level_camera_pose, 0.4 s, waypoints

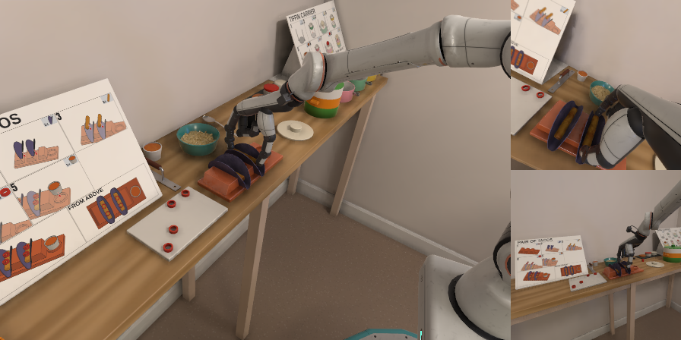R 28 567 824, -11 98 -16, -81 0 59, 52, tips 23 18 176, 21 117 178, 9 64 89, -15 61 80, -31 59 72. Base. Camera 1491, 6 60 79, 100 -9 0
R507642456489598484419500559052t500500500i500500500m500500500r500500500l500500500 B500500500

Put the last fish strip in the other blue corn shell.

R507646456489598485419500559037t501509499i501490500r500501500l501500500
